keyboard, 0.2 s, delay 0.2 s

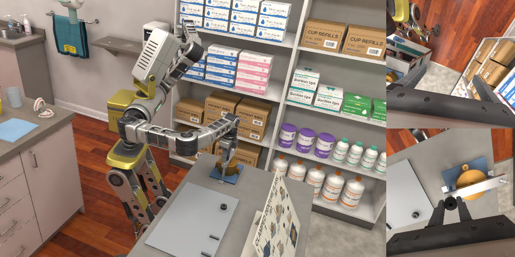R 222 914 1251, 0 100 0, 49 0 87, 29. L 2 650 1844, 0 100 0, 22 0 97, 110. Base. Camera 1052, 4 52 85, 100 -7 0

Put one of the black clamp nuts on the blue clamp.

R> f4 x11
